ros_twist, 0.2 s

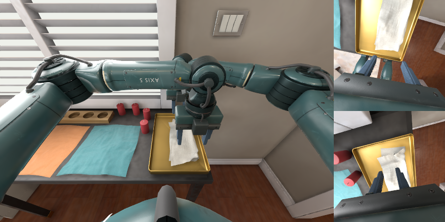R 525 -54 114, 0 0 -100, 0 -100 0, 34. L 334 -79 144, 1 -1 -100, 0 -100 1, 68. Base. Head 0 38. Camera 116 0 432, 79 0 -62, 0 -100 0

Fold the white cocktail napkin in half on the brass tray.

right_twist: {linear: {x: 0.022, y: 0.071, z: -0.090}, angular: {x: 0.00, y: 0.00, z: 0.00}}
right_gripper: {position: 0.023}
left_twist: {linear: {x: 0.000, y: 0.000, z: 0.000}, angular: {x: 0.00, y: 0.00, z: 0.00}}
left_gripper: {position: 0.068}
cmd_vel: {linear: {x: 0.000, y: 0.000}, angular: {z: 0.00}}
head: {pan: 0.00, tilt: 0.00}
